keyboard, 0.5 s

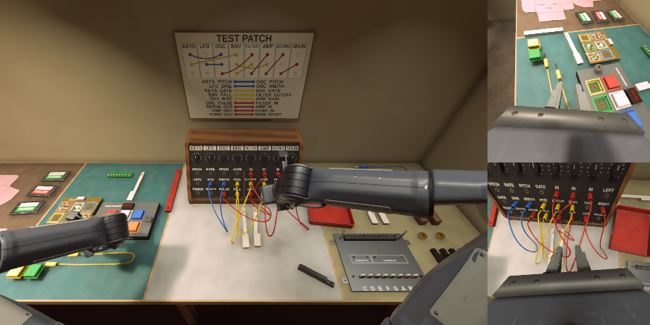R 92 531 427, -9 85 52, 98 0 18, 24. L -495 650 353, -72 66 22, 31 1 95, 24. Base. Head 0 42. Camera 746, 0 67 74, 100 0 0

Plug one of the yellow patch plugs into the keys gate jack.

L> a81 f37 s37 i1 q16 j2
